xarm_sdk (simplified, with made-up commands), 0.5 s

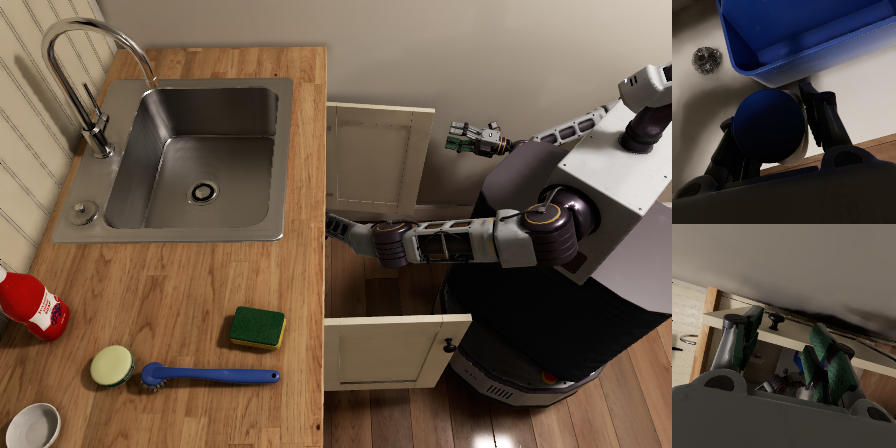R 519 -165 590, 88 47 2, 2 0 -100, 58. L 708 443 316, 43 39 -82, 67 -74 0, 47. Camera -31 941 1792, 40 -39 -83, -71 -70 -1
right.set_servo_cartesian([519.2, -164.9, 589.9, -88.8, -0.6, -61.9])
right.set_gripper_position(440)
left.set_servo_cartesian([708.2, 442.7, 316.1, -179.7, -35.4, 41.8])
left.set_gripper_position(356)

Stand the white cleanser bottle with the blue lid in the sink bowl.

right.set_servo_cartesian([519.2, -164.8, 590.1, -88.8, -0.6, -61.9])
left.set_servo_cartesian([673.9, 405.1, 357.2, -179.5, -35.4, 41.7])
left.set_gripper_position(281)
